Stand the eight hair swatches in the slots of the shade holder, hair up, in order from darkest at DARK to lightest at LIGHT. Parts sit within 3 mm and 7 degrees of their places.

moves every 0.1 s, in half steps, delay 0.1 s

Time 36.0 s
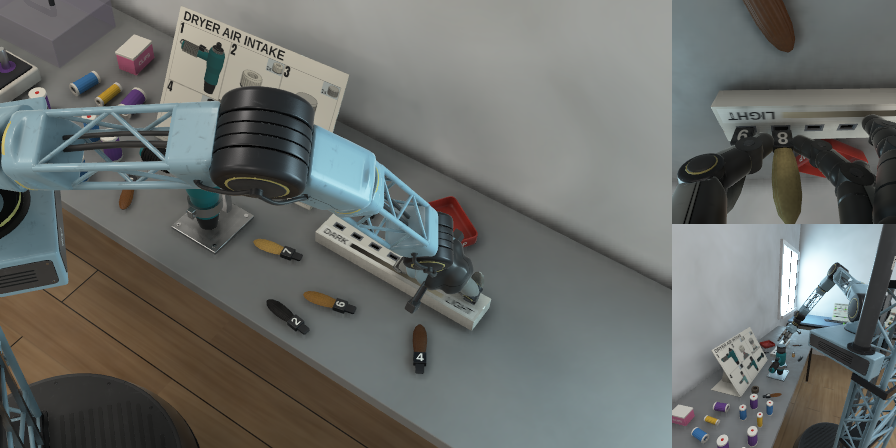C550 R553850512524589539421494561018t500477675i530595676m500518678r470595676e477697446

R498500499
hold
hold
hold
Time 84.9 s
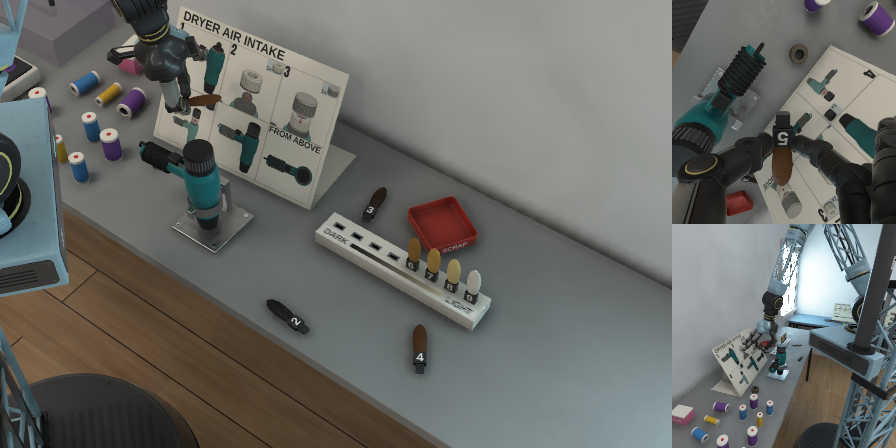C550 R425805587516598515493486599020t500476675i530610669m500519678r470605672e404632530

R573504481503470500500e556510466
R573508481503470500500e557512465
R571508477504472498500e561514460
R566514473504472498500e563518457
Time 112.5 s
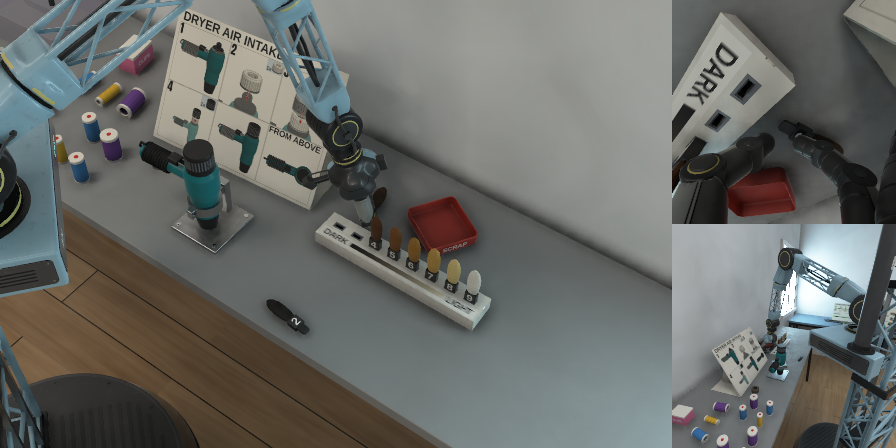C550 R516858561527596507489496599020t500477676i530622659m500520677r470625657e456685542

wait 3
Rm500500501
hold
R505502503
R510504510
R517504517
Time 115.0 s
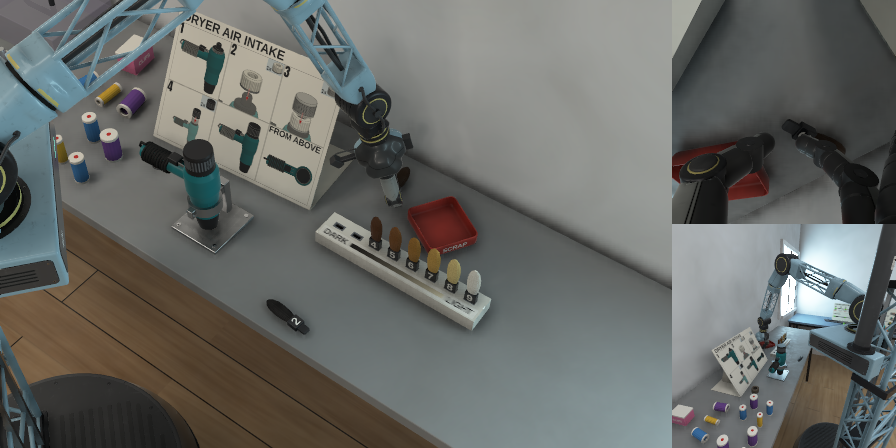C550 R529857576527596506489496599025t500477676i530622659m500526680r470625657e457692547

R500478500497492500500t500494500m500502499
R499480502494482501500m500496498
R499482504491466506500
R500482507489452509500m500496499
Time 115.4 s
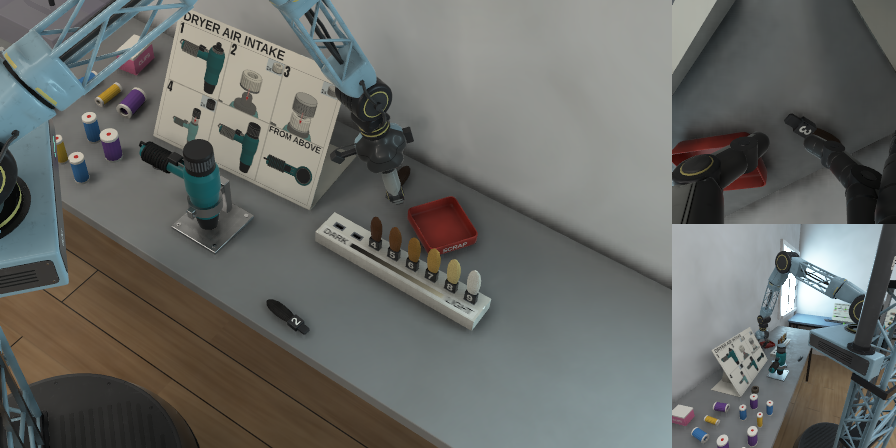C550 R529853576526596506481499598037t500470676i530622659m500531679r470625657e457688544

R503482510485440514500
R503486512484434518500
R506494516485432521500
R508502516488432523500
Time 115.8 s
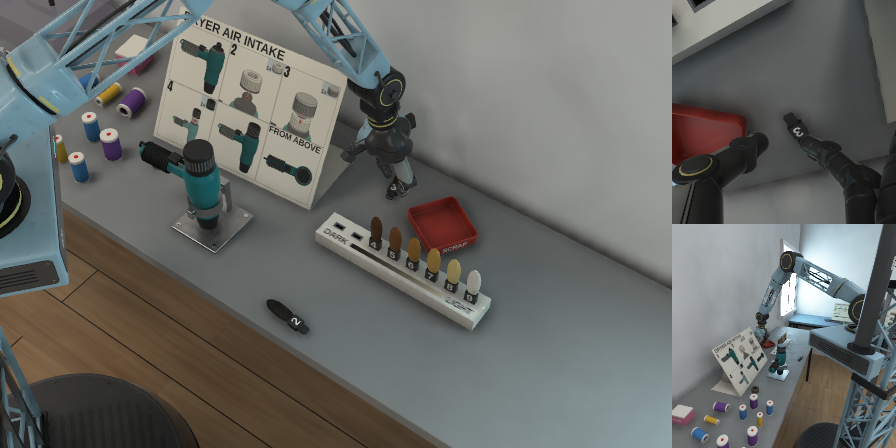C550 R529850578514599504441505581035t500470676i530622659m500529678r470625657e464690534

R507512517492436521500
R506518516494442518500e535556476
R503522512497456510500e523546489
R501518508499472504500
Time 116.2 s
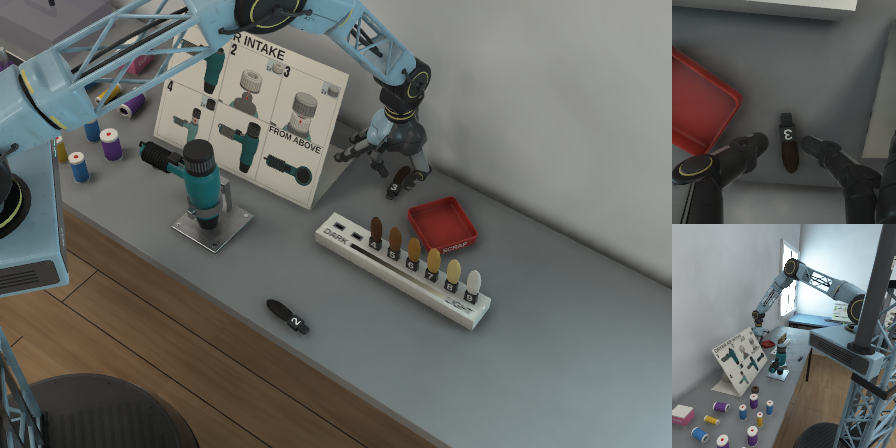C550 R530852581500600501414500552035t500470676i530622659m500529678r470625657e471699528

R499512502500488500500
hold
hold
hold
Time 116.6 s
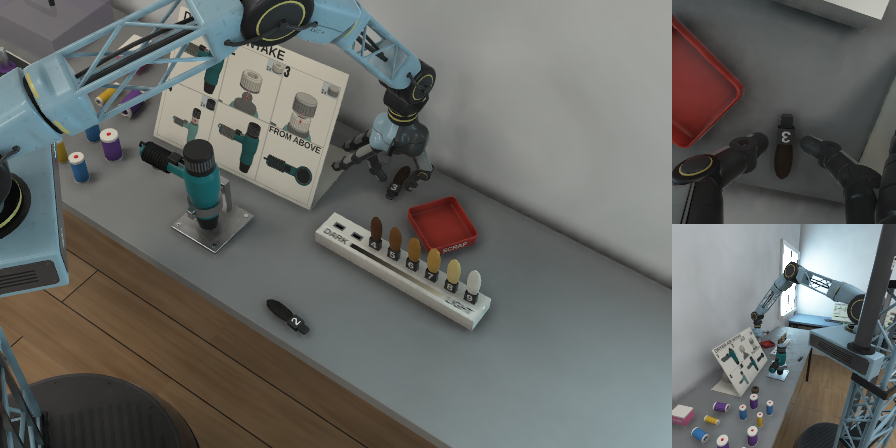C550 R530855582499600500408499540035t500470676i530622659m500529678r470625657e472702528

hold
R501508508500504500500m500499500
R503516517500506500500t500501500i500502498
R501522516i500504497
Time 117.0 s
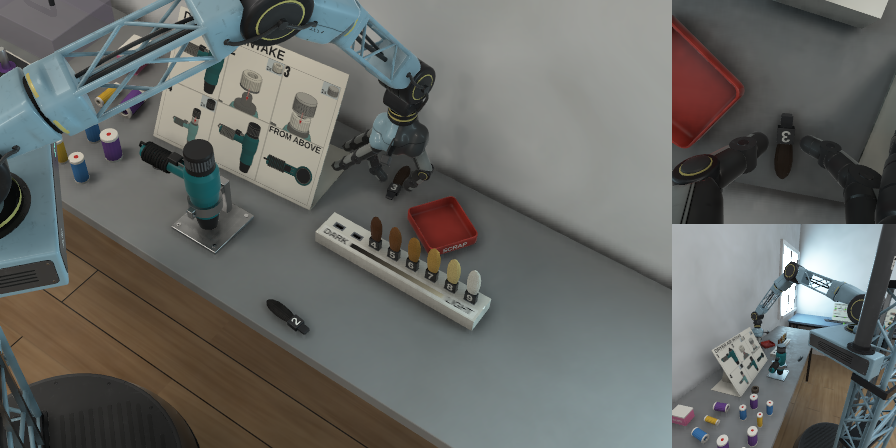C550 R530855583499600501409499541035t500470676i530622659m500529678r470625657e472703528

R498522506t500502500i500503498m500498500
R500518500501500498500t500503499i500501499m500495498r500499501
R500514500t500501500i500501499m500498500r500500499
R500510500t500502499i500499500m500497499r500499500
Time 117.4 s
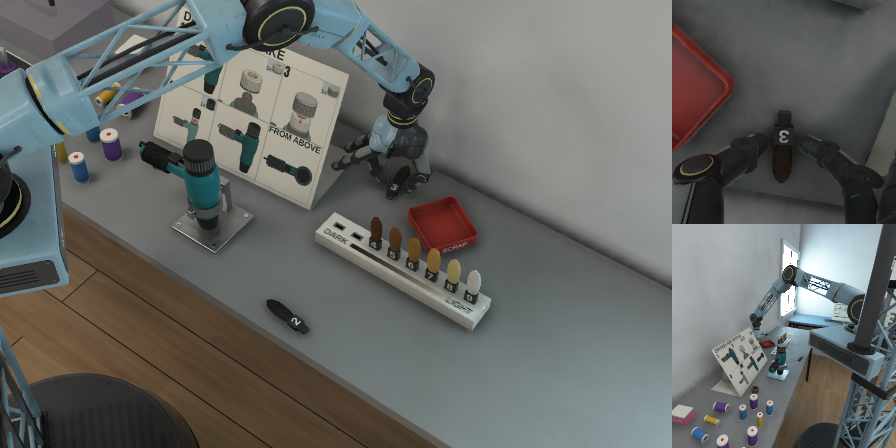C550 R531859585499600501410499543032t500471676i530625657m500526678r470625657e472707530

R500508500t500504499i500498502m500494499r500497502
Rt500501500i500502498m500499500r500503497
Rt500503499i500502498m500496499r500503497
Rt500500501i500504496m500501501r500507494
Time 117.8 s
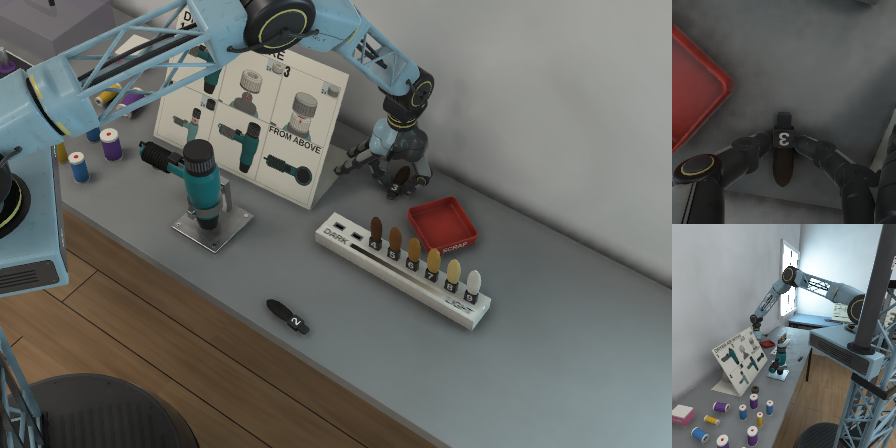C550 R531861585499600501410499543025t500474675i530620661m500522677r470618663e473708530

Rt500503501i500504496m500497501
hold
Rt500504500m500496500
Rt500505500
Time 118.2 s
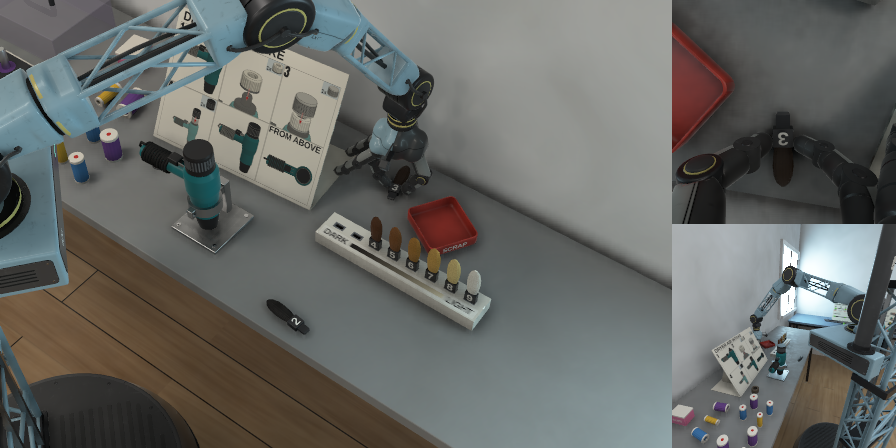C550 R531861585500600501410499543023t500475676i530620661m500521678r470622659e473708530

Rt500502499i500504496m500496499r500501499
Rt500504498i500500499m500492497r500497502
Ri500497503r500493505
Rt500505499i500495504r500492506
Ri500496503r500495504
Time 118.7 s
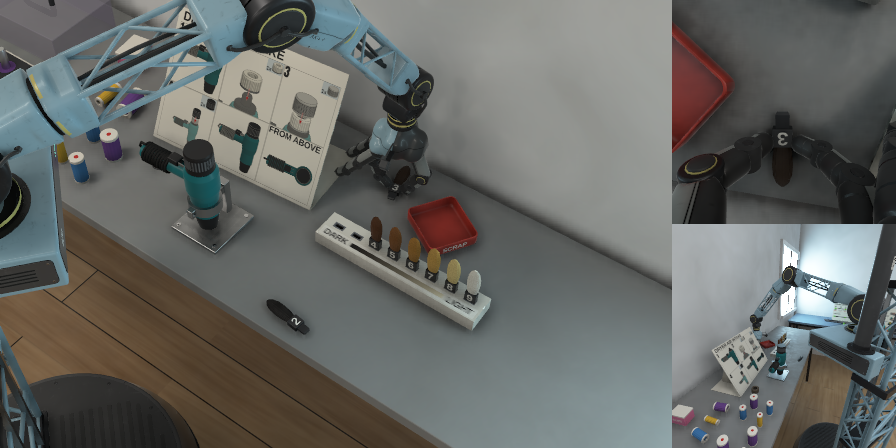C550 R531861585500600501410499543020t500475675i530616664m500519677r470615665e473708530

Ri500496503
Ri500496503r500501499
hold
hold
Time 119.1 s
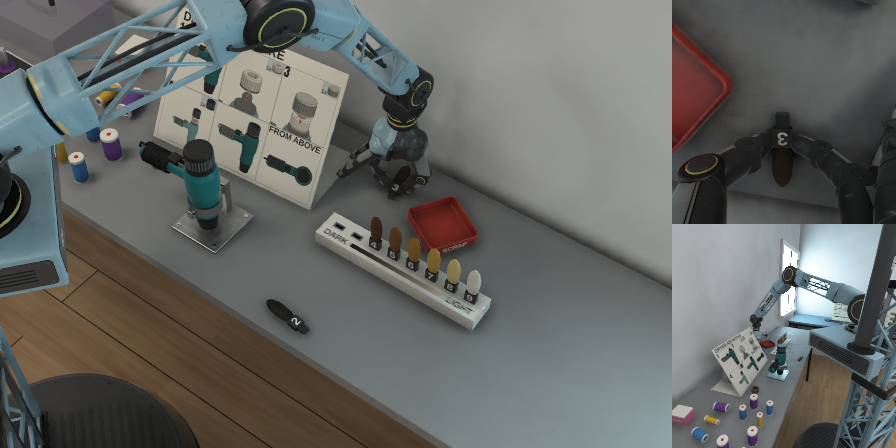C550 R531861585500600501410499543020t500476676i530613667m500519677r470611668e473708530

R497500500
R497496500
R498490499
R501480498
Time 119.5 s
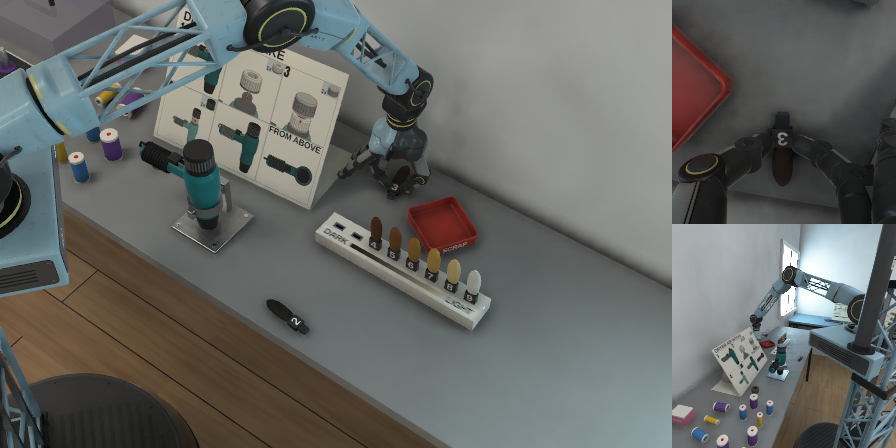C550 R530860585499600501410499543019t500476676i530611669m500519677r470606671e472707530

R501470498
R502460497
R500438486
R498414472500502500500
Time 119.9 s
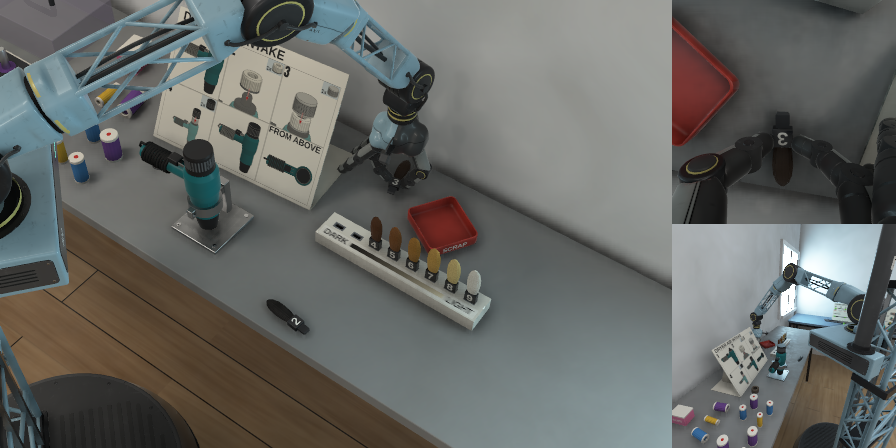C550 R531855585499600501410499543019t500476676i530611669m500519677r470606671e472703529

R495396452502504501500
R488398435504506501500
R477412419507506500500
R464426413511508498500
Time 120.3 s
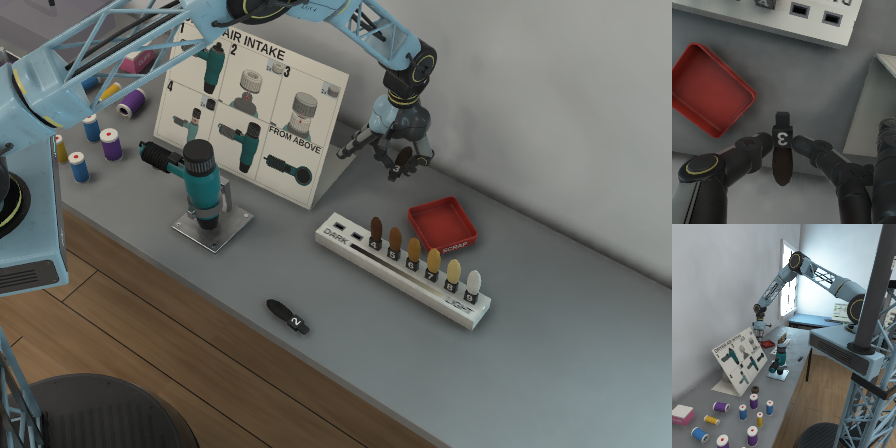C550 R530837576500600503411499545019t500476676i530611669m500519677r470606671e469685520

R450444408515508496500
R442462406516508494500
R431480411519508494500
R425494416519508494500
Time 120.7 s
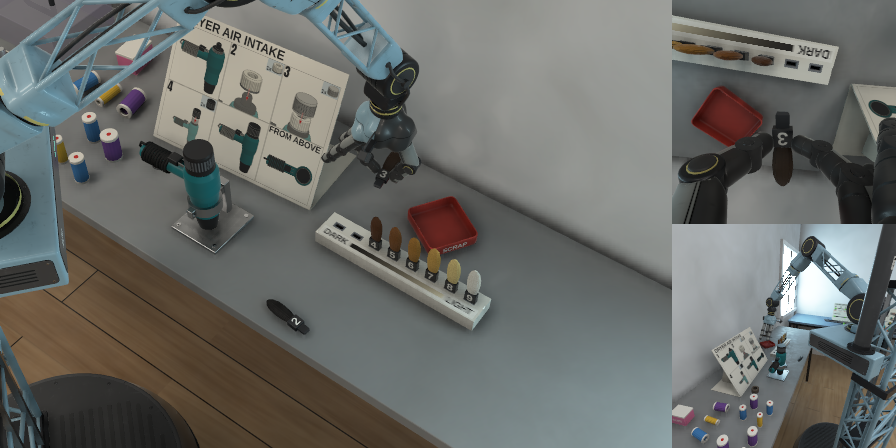C550 R520825558504599512413498549019t500476676i530611669m500519677r470606671e462666502

R418508422519508494500
R416518428520508492500
R413530436520508492500
R413540443519508491500
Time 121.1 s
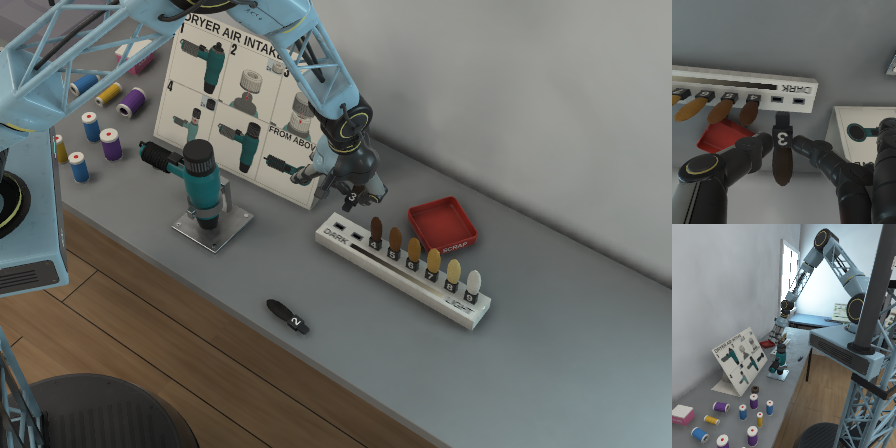C550 R505825543511596525416496554019t500476676i530611669m500519677r470606671e458657485

R419560455517506490500
R430578467515504489500t500506498m500494499e547562462
R451596482510502493500e563586481
R475598494506502495500e562594503
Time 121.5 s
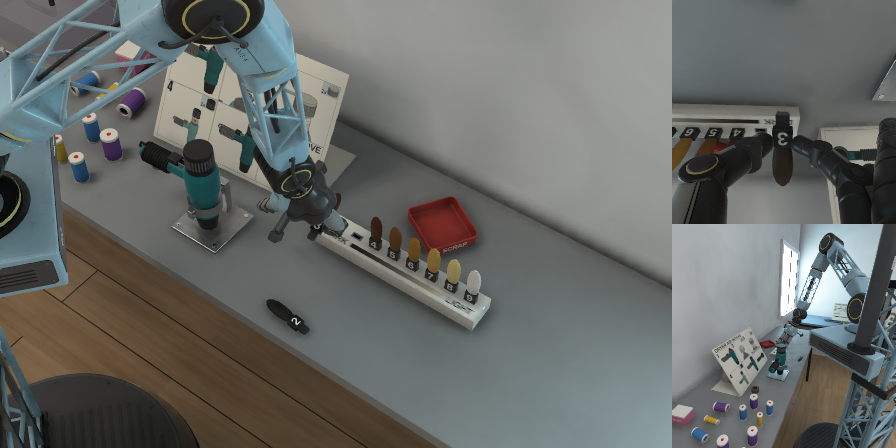C550 R487839533520591536418495557020t500476676i530611669m500519678r470606671e466668474

R492578504e547576514
R499550504501500498500e528550513
R500522503e513522509
Re504508505
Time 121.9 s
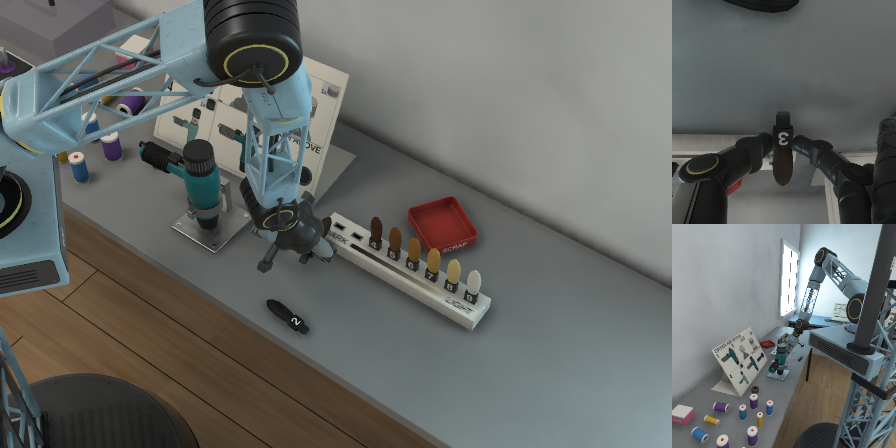C550 R486853533522590538418495558019t500477676i530611669m500519678r470606671e473679476

R502500501
hold
hold
hold
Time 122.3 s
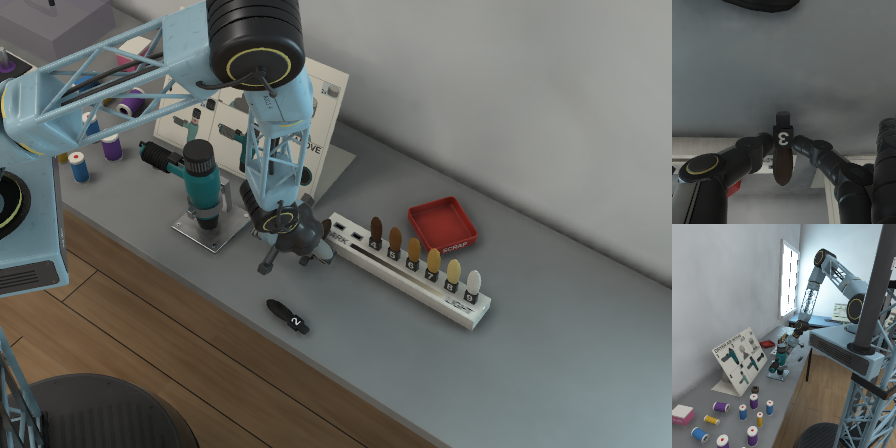C550 R486853533522590538418495558019t500477676i530611669m500520678r470606671e473679476

R500510500
R502522501
R502526501
R503520500
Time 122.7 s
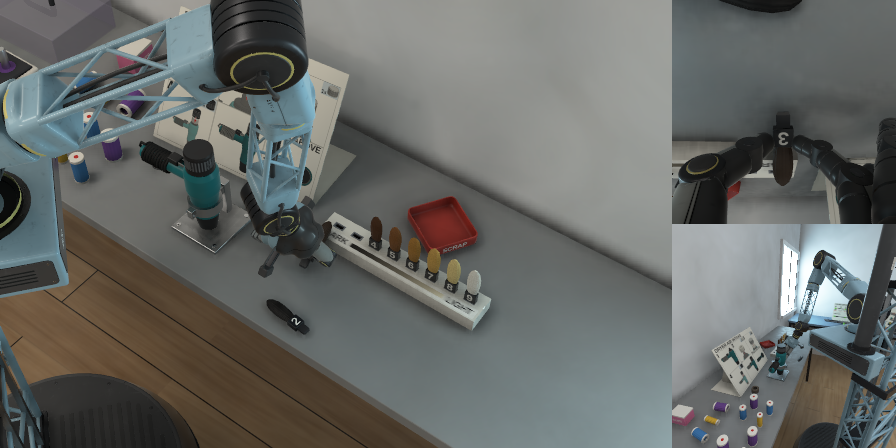C550 R486856534522590538418495558019t500477676i530611669m500520678r470606671e474681477

R500514500
R502512504497500500500
R506508509487498508500
R509502511477498515500
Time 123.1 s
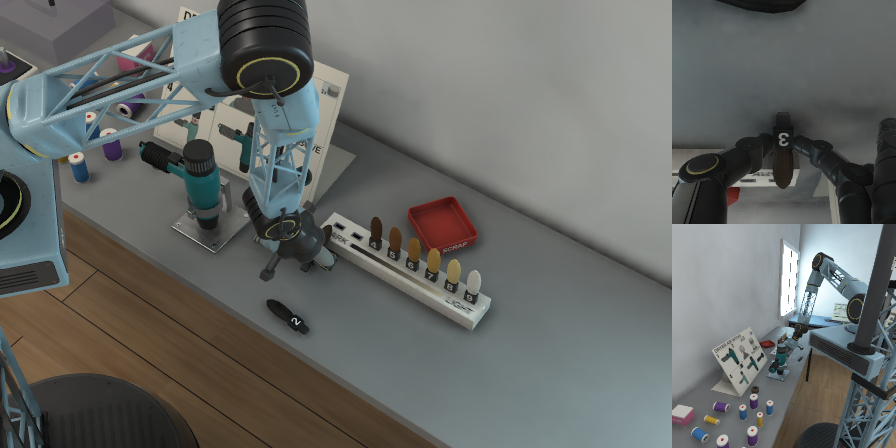C550 R486859534521590537418495558019t500477675i530611669m500520678r470606671e476684478

R511498515470500521500
R510498517468500524500
R510498517466500523500
R510498517465500524500
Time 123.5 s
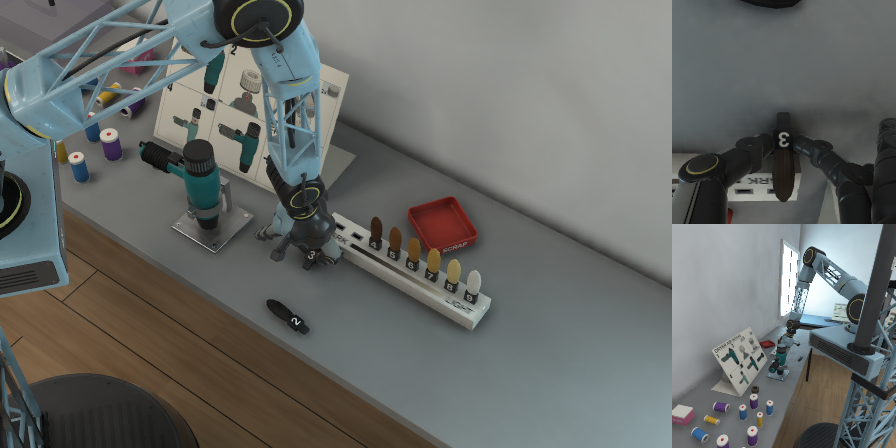C550 R488859536505598517418495558019t500477675i530611669m500520679r470606671e470678503

R512498518460500528500e466510626
R513498519456498530500e472528622
R513500519452498532500t500504499m500491497e478548617
R512500518452498532500
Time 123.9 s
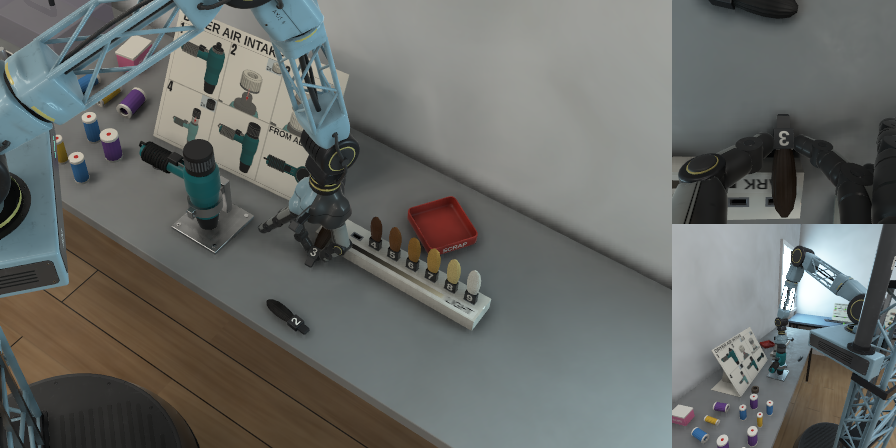C550 R490858538488599493419494558019t500477675i530611669m500520679r470606671e466680520

R508500516455500529500
R508500513463500525500
R504500508474500516500
hold
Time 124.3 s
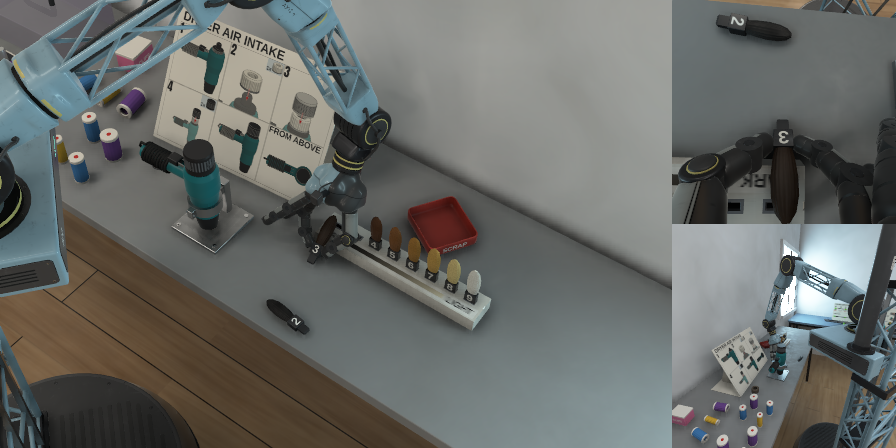C550 R491858540470590467420495559019t500477676i530611669m500520679r470606671e464693536

R497494498
R495488494
R494486491502500497500
R494484491507500493500
